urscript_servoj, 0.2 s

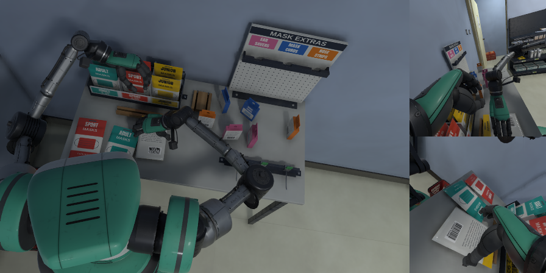R joints 72 48 -76 107 94 -58 -42, 438 -52 852, 5 1 -100, -4 100 1, 96, tips 15 -17 120, 21 112 121, 4 112 123, -13 112 119, -28 110 99. L joints 71 22 -34 83 103 -86 -15, 498 -4 1103, -35 -42 -84, -31 89 -33, 21, tips 15 -29 124, 21 -65 125, 4 -65 125, -13 -66 122, -27 -67 110. Torso joints 232. Base. Camera -65 -170 2043, 41 -7 -91, 12 -98 13
servoj([1.2568, 0.8384, -1.3338, 1.8743, 1.6396, -1.0141, -0.7400]) # right
rq_move(0) # right
set_thumb([0.015, -0.017, 0.120]) # right
set_index([0.021, 0.112, 0.121]) # right
set_middle([0.004, 0.112, 0.123]) # right
set_ring([-0.013, 0.112, 0.119]) # right
set_little([-0.028, 0.110, 0.099]) # right
servoj([1.2451, 0.3836, -0.5939, 1.4472, 1.7900, -1.4994, -0.2593]) # left
rq_move(199) # left
set_thumb([0.015, -0.029, 0.124]) # left
set_index([0.021, -0.065, 0.125]) # left
set_middle([0.004, -0.065, 0.125]) # left
set_ring([-0.013, -0.066, 0.122]) # left
set_little([-0.027, -0.067, 0.110]) # left
set_torso([0.232])
set_base([0.000, 0.000, 0.0000])

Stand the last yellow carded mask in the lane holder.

servoj([1.2560, 0.8378, -1.3340, 1.8745, 1.6372, -1.0118, -0.7395]) # right
set_thumb([0.016, -0.017, 0.120]) # right
set_little([-0.028, 0.110, 0.098]) # right
servoj([1.2502, 0.3418, -0.5858, 1.4314, 1.8656, -1.5821, -0.3336]) # left
rq_move(200) # left
set_base([0.000, 0.000, -0.0003])
